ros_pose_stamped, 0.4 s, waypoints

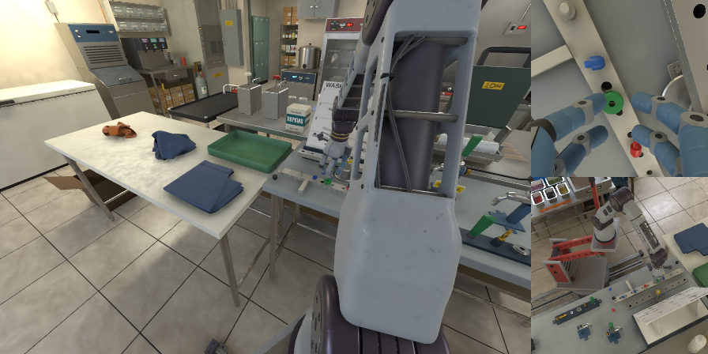R 687 -399 950, 3 -6 -100, 12 -99 6, 23, tips 18 -20 147, 18 20 147, -18 20 146, -18 -20 146. Base. Head -31 37. Camera 289 145 1388, 69 -41 -60, -52 -86 0
pose: {position: {x: 0.6870, y: -0.3985, z: 0.9495}, orientation: {x: 0.998, y: 0.060, z: 0.014, w: 0.029}}
gripper: {position: 0.0233}
thumb: {thumb_x: 0.0185, thumb_y: -0.0198, thumb_z: 0.1468}
index: {index_x: 0.0184, index_y: 0.0196, index_z: 0.1465}
middle: {middle_x: -0.0184, middle_y: 0.0198, middle_z: 0.1462}
ring: {ring_x: -0.0184, ring_y: -0.0201, ring_z: 0.1463}
base: {forward: 0.0000, left: 0.0000, turn_left: 0.000}
head: {pan: -0.541, tilt: 0.643}

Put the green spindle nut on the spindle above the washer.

pose: {position: {x: 0.6861, y: -0.3919, z: 0.9449}, orientation: {x: 0.997, y: 0.081, z: 0.002, w: 0.005}}
gripper: {position: 0.0236}
thumb: {thumb_x: 0.0185, thumb_y: -0.0196, thumb_z: 0.1463}
index: {index_x: 0.0184, index_y: 0.0202, index_z: 0.1466}
middle: {middle_x: -0.0184, middle_y: 0.0202, middle_z: 0.1458}
ring: {ring_x: -0.0184, ring_y: -0.0208, ring_z: 0.1459}
base: {forward: 0.0001, left: 0.0000, turn_left: 0.000}
